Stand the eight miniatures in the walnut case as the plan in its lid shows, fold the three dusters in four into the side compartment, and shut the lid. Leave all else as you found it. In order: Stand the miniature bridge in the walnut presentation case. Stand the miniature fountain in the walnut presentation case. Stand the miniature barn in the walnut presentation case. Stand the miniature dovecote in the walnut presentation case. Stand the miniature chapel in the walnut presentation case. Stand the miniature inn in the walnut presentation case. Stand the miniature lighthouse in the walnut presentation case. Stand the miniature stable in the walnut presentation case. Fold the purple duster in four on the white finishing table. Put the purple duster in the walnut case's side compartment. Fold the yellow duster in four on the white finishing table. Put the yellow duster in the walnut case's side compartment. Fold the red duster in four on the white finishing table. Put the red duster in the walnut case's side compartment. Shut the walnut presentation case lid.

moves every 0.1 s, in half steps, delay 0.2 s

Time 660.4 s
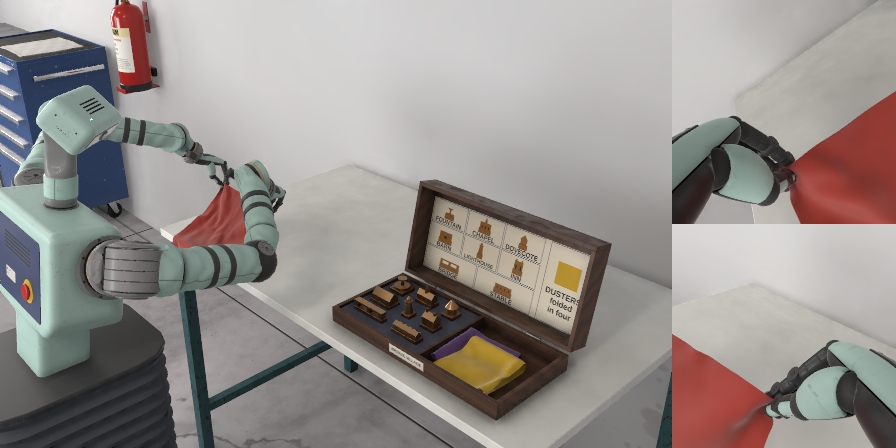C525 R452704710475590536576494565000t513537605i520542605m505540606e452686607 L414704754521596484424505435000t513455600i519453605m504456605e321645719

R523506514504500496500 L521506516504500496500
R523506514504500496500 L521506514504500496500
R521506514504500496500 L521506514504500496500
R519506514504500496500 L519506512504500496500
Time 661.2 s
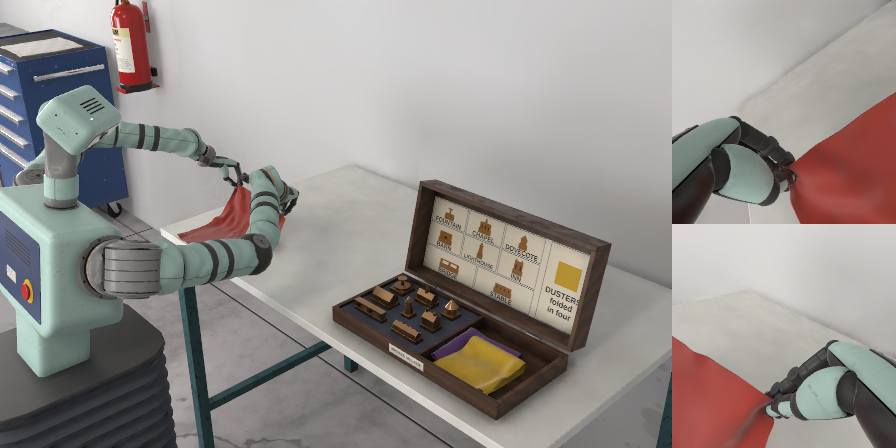C525 R461708718479589540575489565000t513537605i520542605m505540606e449684611 L423708761525596487425511435000t513455600i519453605m504456605e330651720

R508500505502500498500 L508502505502500498500
R506500501 L506500503
R504500500502500498500 L504498500502500498500
L502496498
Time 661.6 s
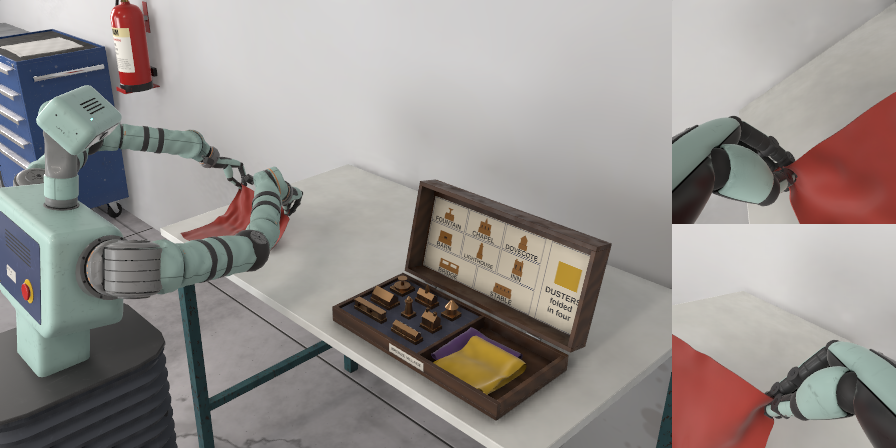C525 R463709720480589541575487565000t513537605i520542605m505540606e447683612 L425710763527596488425513435000t513455600i519453605m504456605e332653720

R500496496
hold
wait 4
R497494494 L497494494
R493494491 L493494491
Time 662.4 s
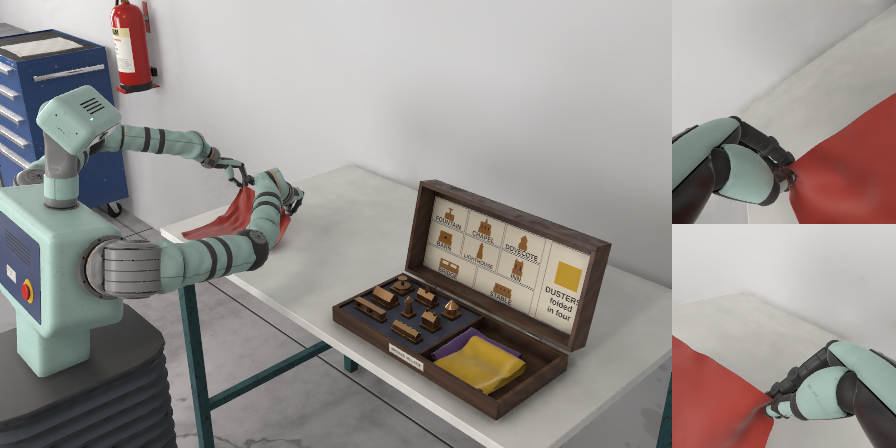C525 R463710720481589541575486565000t513537605i520542605m505540606e447683612 L426710764527596489425514435000t513455600i519453605m504456605e332653720

R489494487 L489492487
R483492484 L485490485
R480488482 L482490482
R478488478 L478490480e484484499
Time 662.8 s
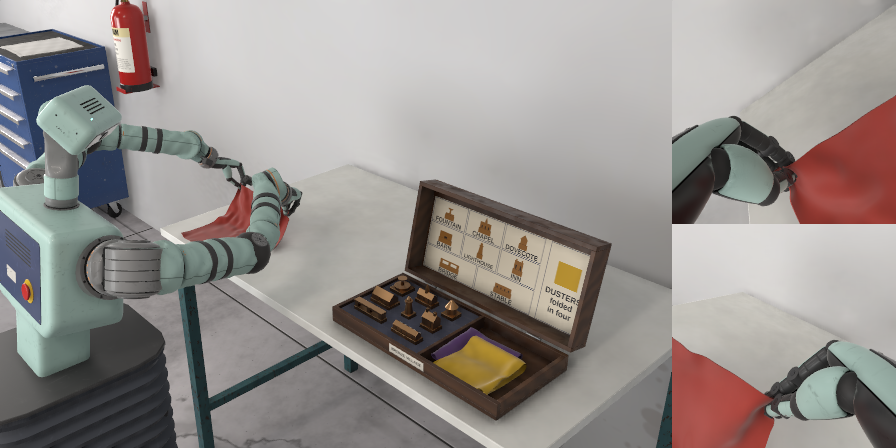C525 R461709718481589541575486565000t513537605i520542605m505540606e449684611 L424709762527596489425514435000t513455600i519453605m504456605e330652720

R474490476 L476488478
R474490476502500500500 L474488476
R472494475502500498500t502522491i496486493 L472492473502502500500
R472498477502500496500t502520492i496486494 L472496473504502498500
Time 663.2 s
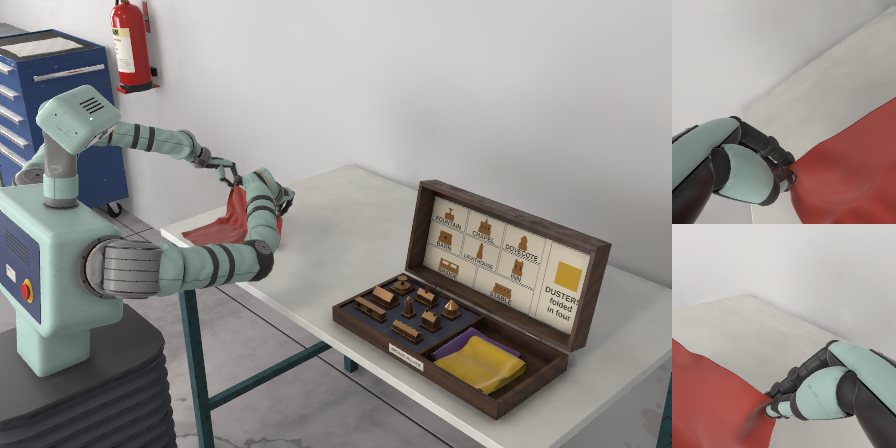C525 R456707714481589542575486564000t513537605i520542605m505540606e450688607 L419707758527596490425514435000t513455600i519453605m504456605e324647719

R472504477505500494500e505518484 L472504475505500494500
R472508475507500495500 L474510478505500492500
R474512478509500493500 L474512476507500493500
R474516478509500491500t502522491i497485493 L474514476509500491500
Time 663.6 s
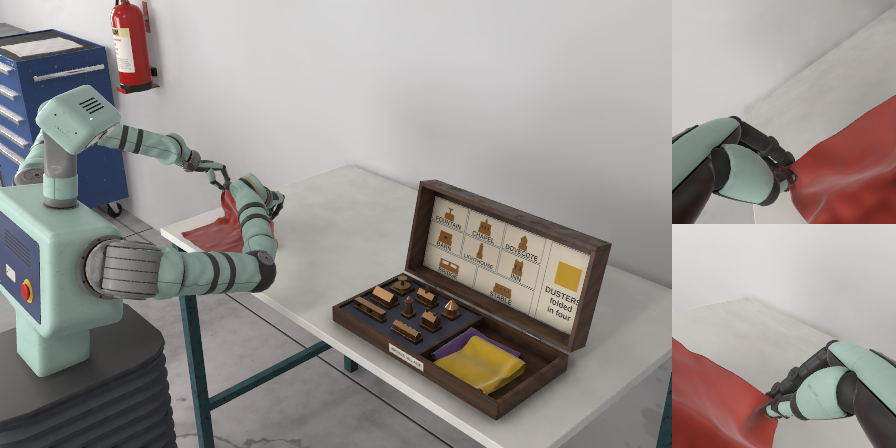C525 R450708710485588545575480563000t513537605i519542606m505540606e452693603 L413708754531595493426520436000t513455600i519453605m504456605e316646718

R474514478509500491500t502520492i497486494 L476516476509500489500
R476514478509500491500 L476516476509500491500
R476516478509500489500t502522492i498484493 L474516476509502491500
R476516478509498489500t502520492i498485493 L476516478509502489500
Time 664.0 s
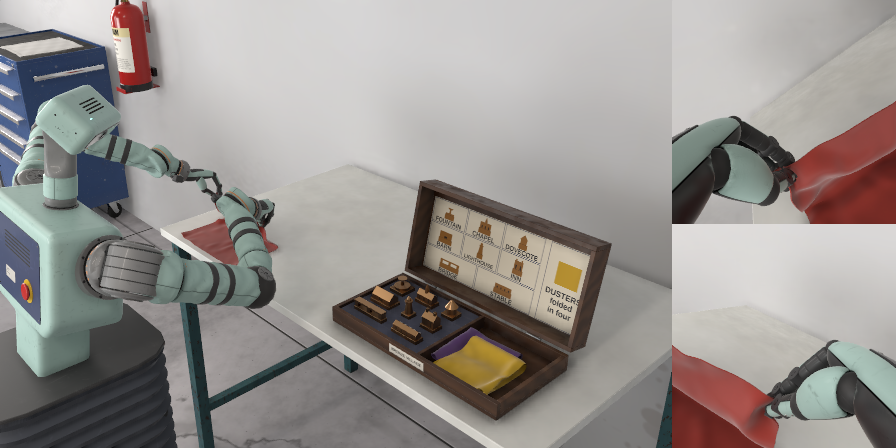C525 R445712706491586551573471562000t512537605i518543606m505540606e451700598 L408712749538593499427529438000t513455600i519453605m504456605e308651718

R478514478507498491500 L478514478507500489500
R480512480507500491500 L478512480507500491500
R482512482507500493500i496486494e495516488 L482510482507500491500
R483510484507500493500e497512488 L485510485507500493500
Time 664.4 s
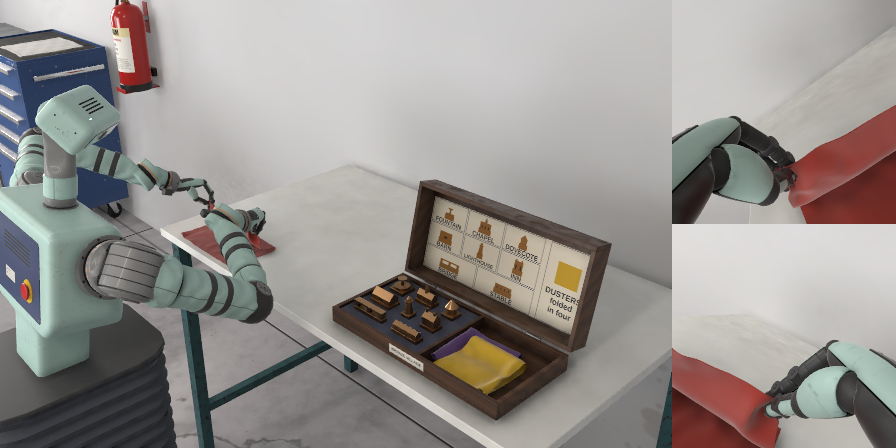C525 R440716702498583556570462560000t513537605i520542606m505540606e449706594 L403716745545589504430538440000t513455600i519453605m504456605e300657716

R487508487507500495500e497512492 L487508487507500495500
R489506489504500496500 L489504487505500494500
R491502491502500498500 L491502491504500496500
R493500493502500498500i494488495 L495500493
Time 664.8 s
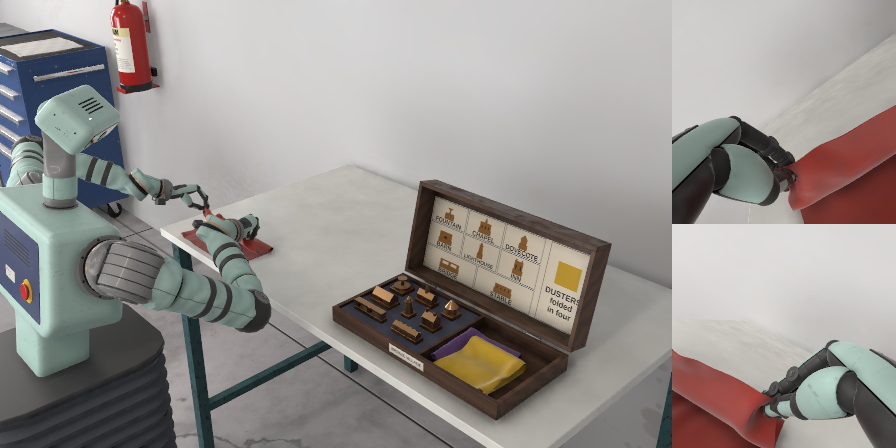C525 R437718699501580559568456558000t514536606i522541605m505540606e449709592 L400718743549587508432544441000t513455600i519453605m504456605e295661715

R497500494 L497500494500500498500
L498498496
Ri497486494
hold
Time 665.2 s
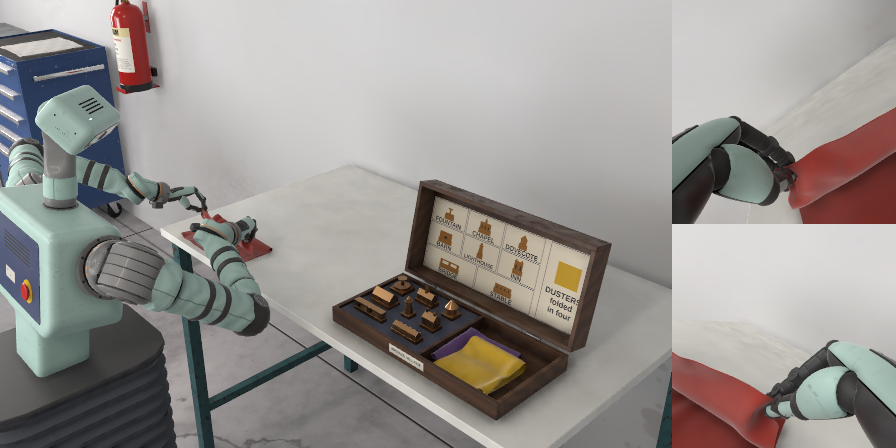C525 R436719698502580560568455558000t512536605i518542605m505540606e448710591 L399719742550586509432545442000t513455600i519453605m504456605e294662714

hold
hold
R496498496500500498500 L496498496502500498500
R493500493502500496500i496487494 L495500491
R491502489505500494500 L489504487504500496500
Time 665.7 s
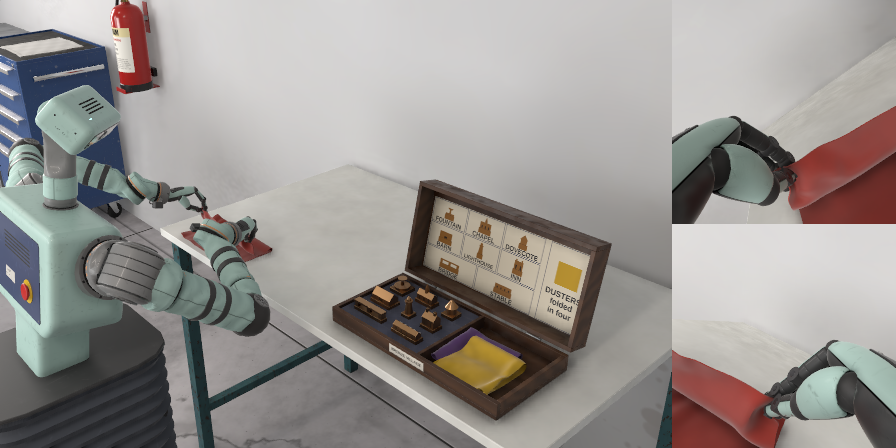C525 R436719698502580560568455558000t513536605i520542605m505540606e448711591 L399719742550586509433546442000t513455600i519453605m504456605e294663714

R487506487505500494500 L487506487507500495500
R483510482505500494500 L483508484507500493500
R482510480507500493500 L480510480507502491500
R480512480507500491500 L480512478507502491500
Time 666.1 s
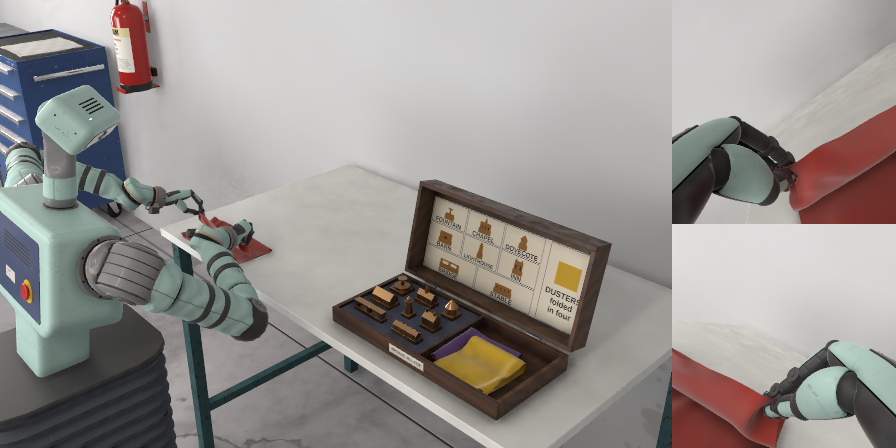C525 R433721696506578562566450556000t513536606i521541605m505540606e446713589 L396721740553584513434550444000t512455600i519453605m504456605e290666713

R480510482507500491500 L480512480507500493500e485518491
R482510482507500493500 L482510482507500495500
R485508483507500495500 L485508483505500494500
R487506485504500496500e501506492 L487506485503500494500
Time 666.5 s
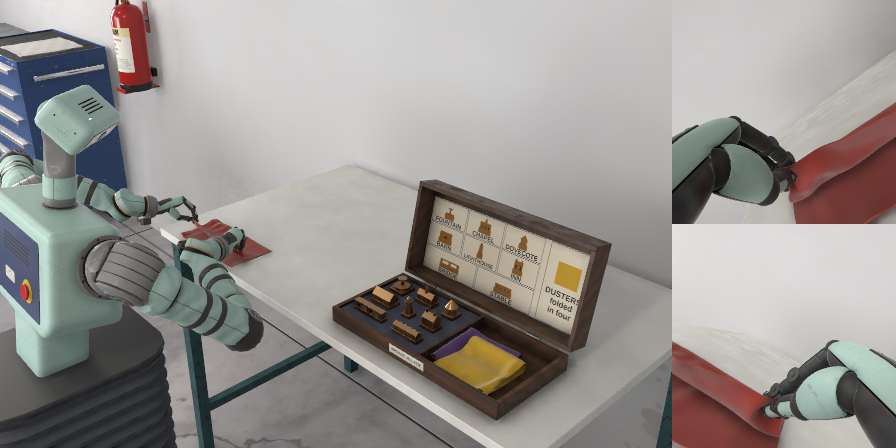C525 R429723693511574566562443554000t513536606i521541605m505540606e444717585 L392724736558580516437557447000t512455600i519453605m504456605e286669710

R489504489502500496500 L489504489504500496500
R491502491 L491502491
R493500493502498498500 L495500491502500498500
R497500494 L497498494
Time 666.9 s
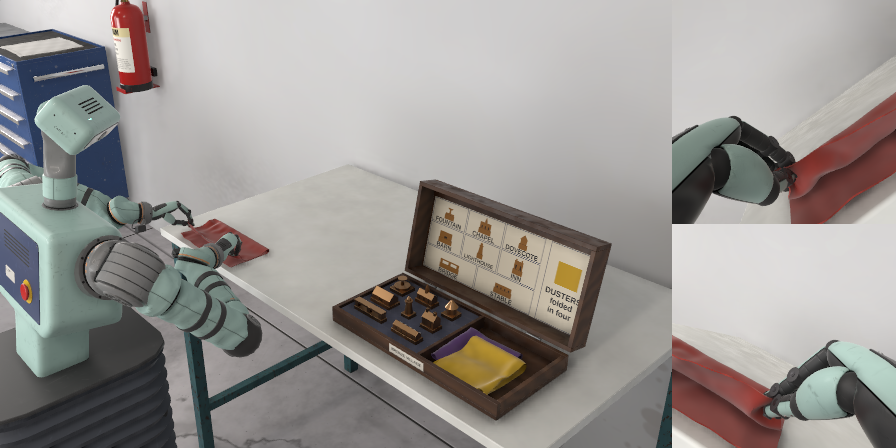C525 R427725691513572568561440552000t513536606i521541605m505540606e444719584 L390725734560578518439560448000t512455600i519453605m504456605e284671709

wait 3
R500496498
hold
R500496500
hold
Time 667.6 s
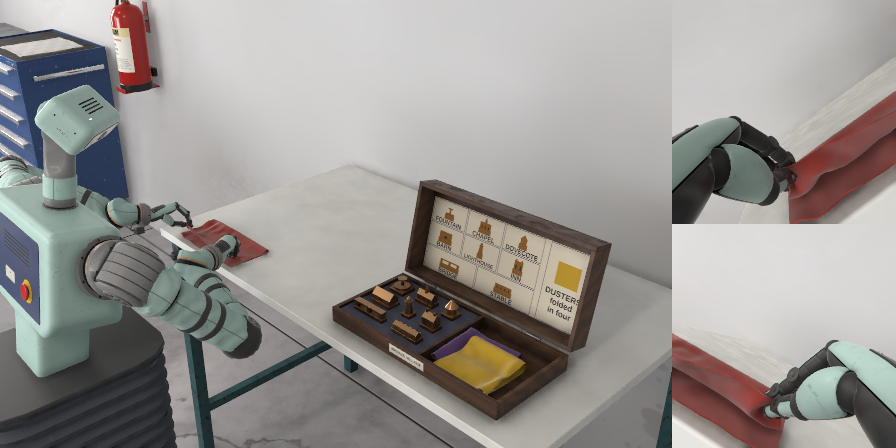C525 R427725690513572568560440552000t513536606i521541605m505540606e444719583 L389725734561577518439560449000t512455600i519453605m504456605e283672708

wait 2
R500498496t501519493i496489495m499494496 L498498496t504484490i497519490m501508495
R498500496t500512496i496493497m499497498 L498500496t502495497i498511495m500503497
R498500496t500499498i499502499m499505499 L498500496t501512503i498500499m500496500
R498500496t501501499i501501501m499502500 Lt500515504i499498500
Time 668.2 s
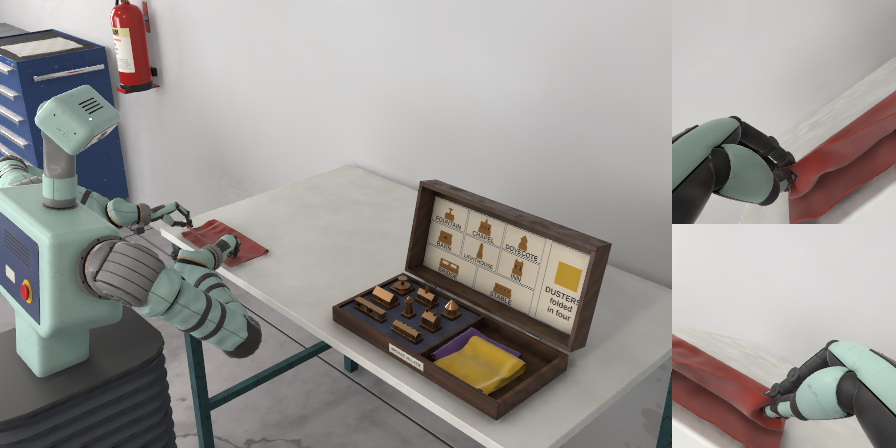C525 R427726690513572568560440552000t512536605i517542605m504540606e444719583 L389726733561577518439560449000t512455600i519453605m504456605e283672708

R498498496t501495498i501508500m499508499 L498496496t501523505i498492500m500489501
R496496496t501498499i500502499m500505500 Li499495500m500492501
R496494496t501493498i500507498m500510499 L496494496t501516502i499492500m500491501
R498492496t500497500i500502499m500504500 L496492496t500503500i500497500m500498500
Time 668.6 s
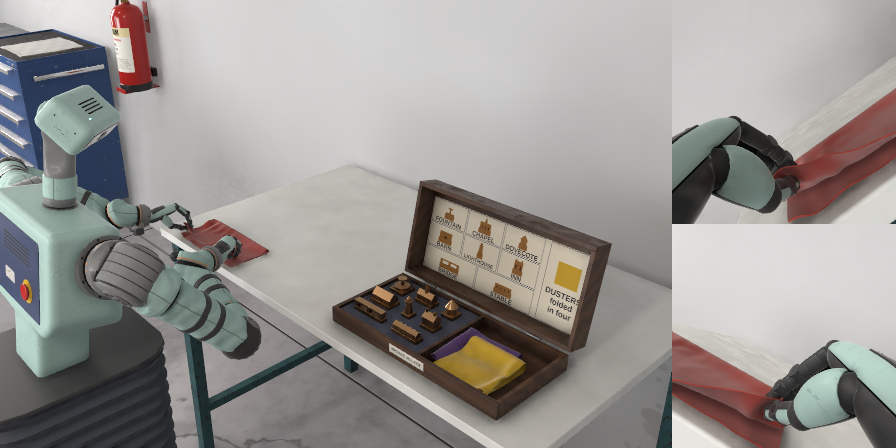C525 R426726690513572568560439552000t512533604i518546606m503545605e443719583 L389726733561577518439560449009t513470604i518449605m504449605e283672708

R497492494t500493500i500507500m500507500 L497492494t500504500i500494500m500494500
R493492491t500489501i500510501m500509501 L493492491m500496500
R489490487 L489490489
R485490485 L483490484
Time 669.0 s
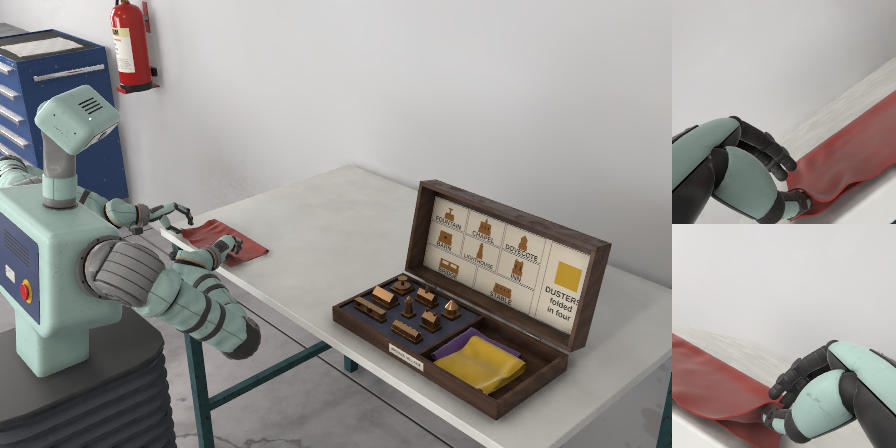C525 R426725689513572568560440552012t513527604i518552605m503552605e443720583 L388725733561577518439560449024t513479604i517443605m504443605e282671708

R480488480m500502500 L480488480
R476488478t500499500 L478488476
R478490478e490508497 L478488478
R482492480e494504497 L480490482
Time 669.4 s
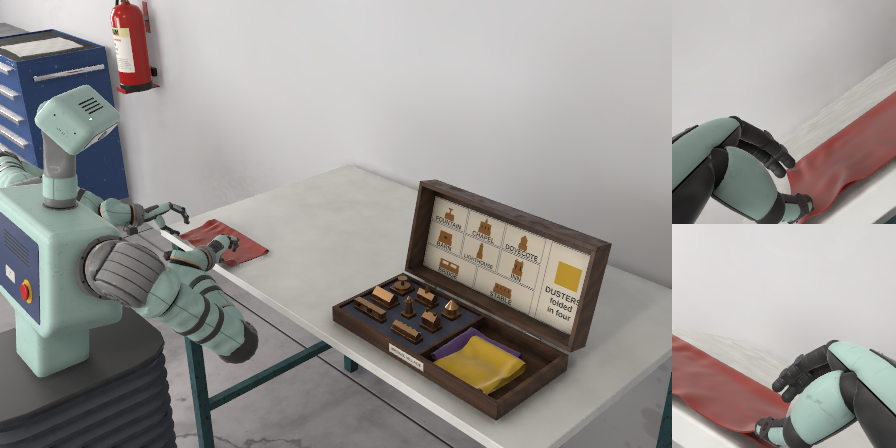C525 R422723686513572568560440552028t513519604i518559605m503559606e441722581 L384724729561577519439560448028t513481605i517441605m504440605e280666706

R489494487 L489494489
L497496494
hold
hold
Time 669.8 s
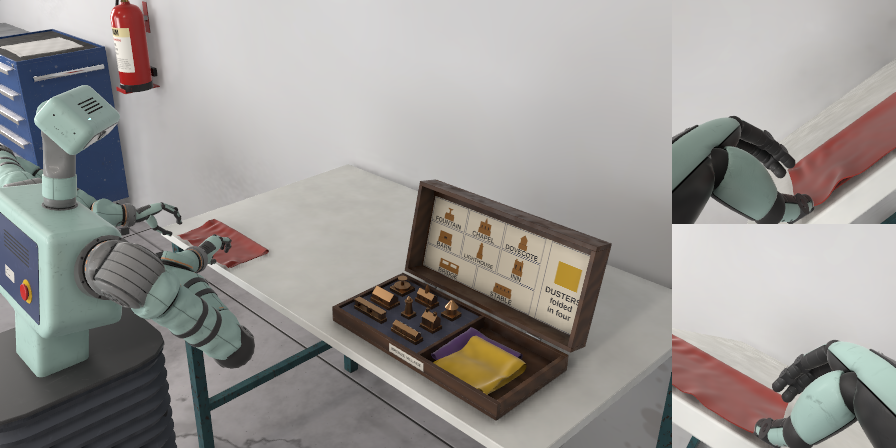C525 R419722683513572568560439552028t513519604i518559605m503559605e440723580 L381722726561577519439560449028t513481605i517441605m504440605e278663706

R500494502498500500500 L504494500500502502500
R502494504496496500500t500501500 L508494501500506504500
R505494509494492497500 L514492503499508506500
R509492513490490497500m500499500 L520490506501512508500t500499500i500501500m500501500
